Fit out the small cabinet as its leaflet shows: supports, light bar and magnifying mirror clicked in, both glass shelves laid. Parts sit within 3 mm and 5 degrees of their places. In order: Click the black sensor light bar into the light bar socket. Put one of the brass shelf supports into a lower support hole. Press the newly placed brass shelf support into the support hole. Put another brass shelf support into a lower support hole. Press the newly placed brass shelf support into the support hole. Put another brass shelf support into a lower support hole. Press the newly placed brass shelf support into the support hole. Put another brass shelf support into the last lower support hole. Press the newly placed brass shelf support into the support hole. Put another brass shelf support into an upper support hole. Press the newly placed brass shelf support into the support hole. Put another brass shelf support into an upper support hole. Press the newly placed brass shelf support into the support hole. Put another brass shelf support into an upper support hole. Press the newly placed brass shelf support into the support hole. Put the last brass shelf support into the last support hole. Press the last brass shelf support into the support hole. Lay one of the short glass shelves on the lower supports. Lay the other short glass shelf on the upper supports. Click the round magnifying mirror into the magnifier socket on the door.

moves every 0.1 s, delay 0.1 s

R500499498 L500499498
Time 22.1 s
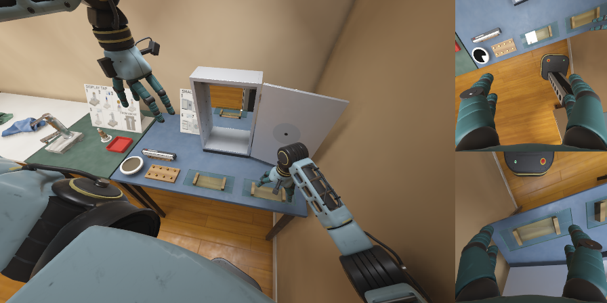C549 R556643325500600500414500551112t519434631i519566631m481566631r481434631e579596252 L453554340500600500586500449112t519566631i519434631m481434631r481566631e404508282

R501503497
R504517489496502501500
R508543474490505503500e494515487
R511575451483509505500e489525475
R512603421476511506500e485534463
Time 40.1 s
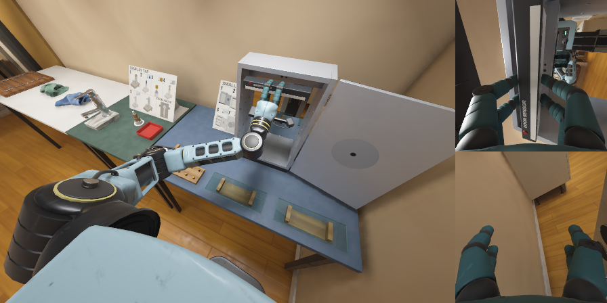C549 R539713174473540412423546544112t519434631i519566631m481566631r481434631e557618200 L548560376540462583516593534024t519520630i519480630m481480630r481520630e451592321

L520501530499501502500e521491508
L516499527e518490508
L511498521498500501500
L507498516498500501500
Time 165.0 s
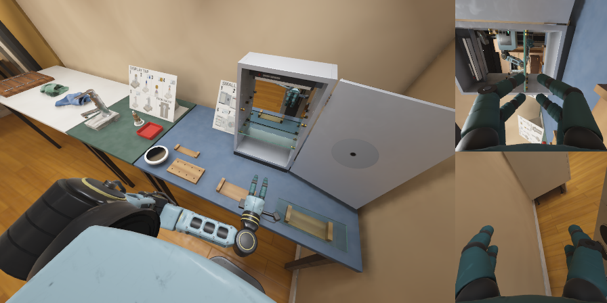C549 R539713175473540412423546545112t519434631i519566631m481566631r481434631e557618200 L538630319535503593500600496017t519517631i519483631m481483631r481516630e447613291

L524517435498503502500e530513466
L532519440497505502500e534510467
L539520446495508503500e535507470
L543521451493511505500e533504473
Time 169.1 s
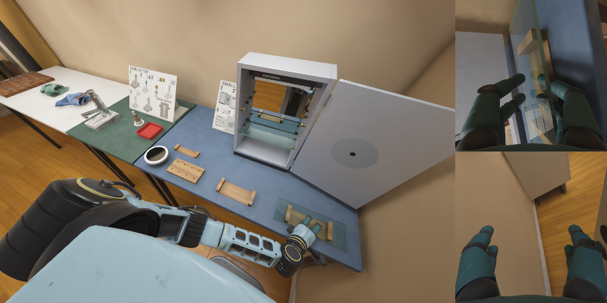C549 R539713175473540412423546545112t519434631i519566631m481566631r481434631e556618201 L586659294569547556464588470018t519517631i519483631m481483631r481517631e477613283

hold
Lr500500501
Lt500496500i500506500m500506500r500501500
hold
Lt500496501i500506500
Lt500496501i500506500m500506500
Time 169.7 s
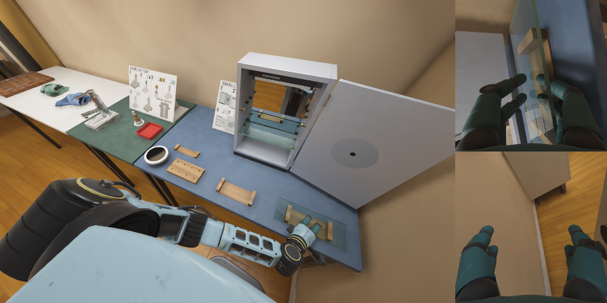C549 R539713175473540412423546545112t519434631i519566631m481566631r481434631e556618201 L586659295569547556464588470010t519514631i519488631m481488631r481518631e477613283

Lt500495500i500506500m500506500
Lt500498500i500506500m500506500r500499500
Lt500493497i500510496m500509496r500490497
Lt500481490i500526484m500525484r500473487
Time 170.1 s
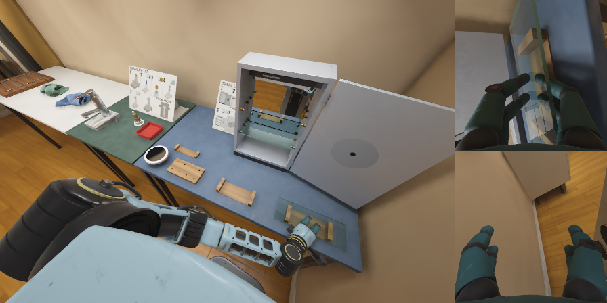C549 R539713175473540412423546545112t519434631i519566631m481566631r481434631e557618201 L586659295569547556464588470005t519512632i519491632m481491632r481517631e477613283

Lt500471482i500538470m500537470r500461475
Lt500470480i500540465m500539466r500464475
L498499499501500499500i500539466m500538468r500465476
L498498499504500495500m500537469
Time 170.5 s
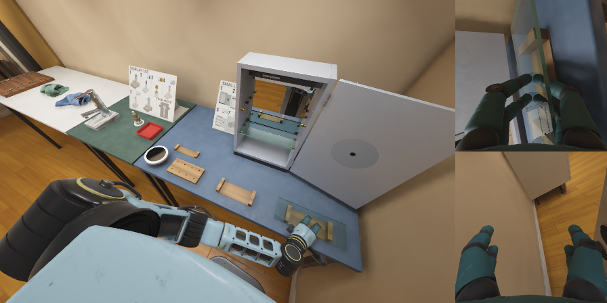C549 R539713175473540412423546545112t519434631i519566631m481566631r481434631e556618201 L586658295569546556465589471000t519510630i519494631m481494630r481512629e477613283

L498496499508500492500i500538467
L498494499511500488500
L499491498512500486500
L498489497513500484500t500473483i500539467
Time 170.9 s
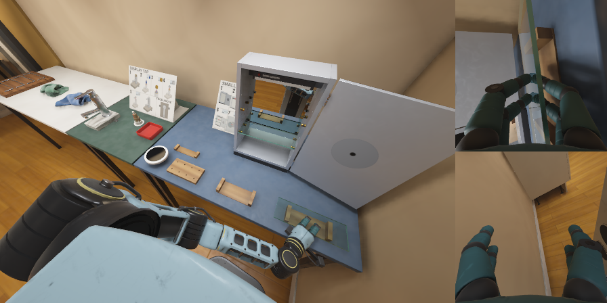C549 R539713175473540412423546545112t519434631i519566631m481566631r481434631e556618200 L586657295574531560476595481000t519508629i519493631m481495630r481510628e477614282

L498486496513501483500t500474484i500540466r500467478
L497482494513502481500
L497476494513502479500t500475485i500541464m500537468r500469480
L496469495513502479500e507496504
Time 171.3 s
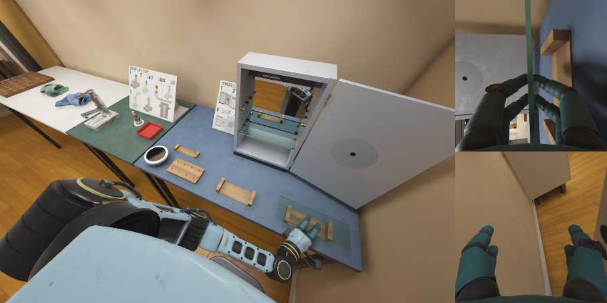C549 R539713175473540412423546545112t519434631i519566631m481566631r481434631e556618200 L586651293578505562497600495000t519507629i519492631m481494630r481510628e478613281

L496460499513502479500e505496510
L495450503512503479500e500496516
L494442507510503480500e494496522
L494434510507503482500e490495527
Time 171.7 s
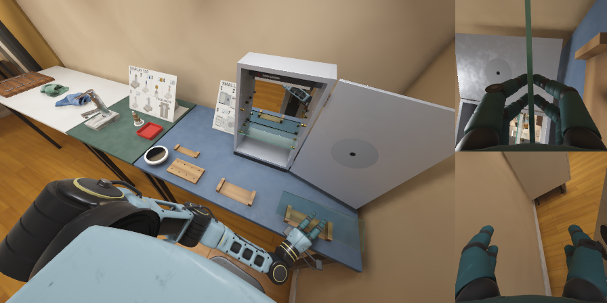C549 R539713175473540412423546544112t519434631i519566631m481566631r481434631e556618201 L584635294578478559521597508000t519507629i519492631m481494630r481510628e478612286

L493432514505503485500e486493530
L492430517503502488500e484492531
L489432522501502491500e481491532
L484435527499502493500e476490532
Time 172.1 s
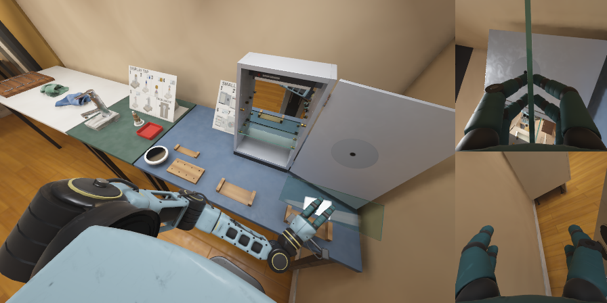C549 R539713175473540412423546545112t519434631i519566631m481566631r481434631e556618201 L582612299576465555535593510000t519507629i519492631m481494630r481510628e473610296

L478441533497501495500t500476486i500541463m500538467r500470481e471488532
L472447539496501497500e465485532
L466454544495500498500e461483531
L463460549495499500500e457480529
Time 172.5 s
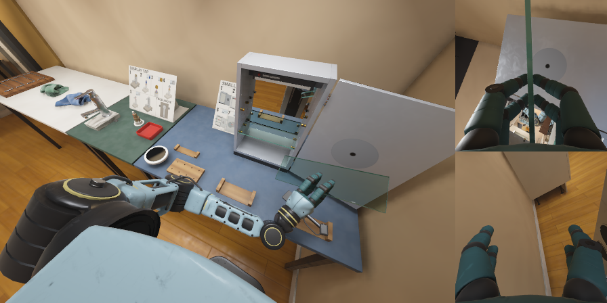C549 R539713174473540412423546544112t519434631i519566631m481566631r481434631e556618201 L574594312575466556538592505000t519508629i519493631m481494630r481510628e462605307

L460466551495499501500e454477527
L458471552494498502500e452474524
L457475553493498503500i500541462r500470482
L456478554493498504500
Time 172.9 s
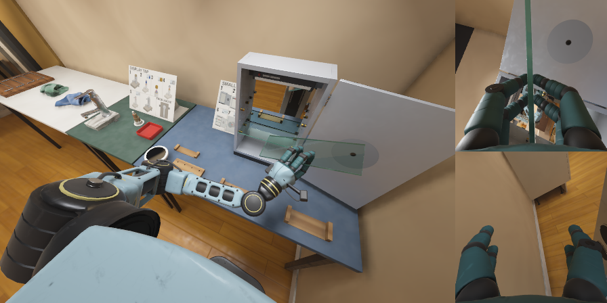C549 R539713174473540412423546544112t519434631i519566631m481566631r481434631e556618200 L561584330575472559535593498000t519508629i519493631m481494630r481510628e446597316

L456481554493498505500
L455484554493498505500
L459487550493497505500
L465490542494498504500
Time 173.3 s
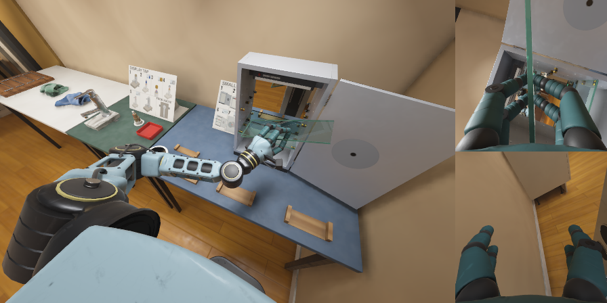C549 R539713174473540412423546544112t519434631i519566631m481566631r481434631e557618200 L547579349576483563529595491000t519508629i519493631m481494630r481510628e429584320

L475493530496498503500i500542461m500538466
L485496517
L493497507499499501500
Li500542460r500471483
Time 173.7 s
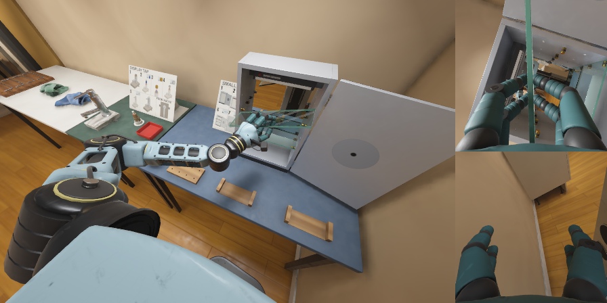C549 R539713174473540412423546544112t519434631i519566631m481566631r481434631e557618200 L541578357575487564527596487000t519508629i519493631m481494630r481510628e423578319

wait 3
Lt499477487
L501498498
L501498497
hold
